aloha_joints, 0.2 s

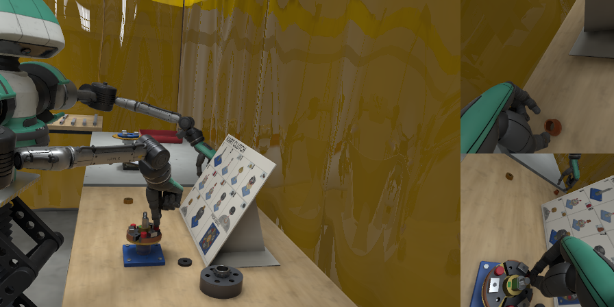R joints 80 62 -82 110 102 -55 -36, 447 -138 949, 1 0 -100, 23 97 0, 0, tips 14 42 124, 17 51 125, 7 45 63, -10 43 56, -22 42 51. L joints 87 69 -95 80 96 -42 -11, 579 402 918, -1 1 -100, -94 33 1, 20, tips 15 -22 124, 15 -71 126, 6 -44 74, -10 -40 66, -21 -39 60. Torso joints 283. Base. Camera 532 -1151 1337, 8 98 -20, 99 -6 9
[1.527, 1.199, -1.655, 1.396, 1.669, -0.732, -0.200, 0.21, 0.015, -0.022, 0.124, 0.015, -0.071, 0.126, 0.006, -0.044, 0.074, -0.010, -0.040, 0.066, -0.021, -0.039, 0.060, 1.389, 1.079, -1.430, 1.912, 1.781, -0.966, -0.634, 0.00, 0.014, 0.042, 0.124, 0.017, 0.051, 0.125, 0.007, 0.045, 0.063, -0.010, 0.043, 0.056, -0.022, 0.042, 0.051, 0.283, 0.000, 0.000, 0.000]

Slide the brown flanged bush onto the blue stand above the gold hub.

[1.513, 1.198, -1.655, 1.392, 1.675, -0.718, -0.207, 0.21, 0.015, -0.022, 0.125, 0.015, -0.071, 0.126, 0.006, -0.044, 0.074, -0.010, -0.040, 0.065, -0.022, -0.039, 0.059, 1.389, 1.073, -1.429, 1.906, 1.789, -0.979, -0.642, 0.00, 0.016, 0.050, 0.121, 0.018, 0.042, 0.122, 0.007, 0.044, 0.065, -0.010, 0.042, 0.057, -0.021, 0.041, 0.052, 0.283, 0.000, 0.000, 0.000]
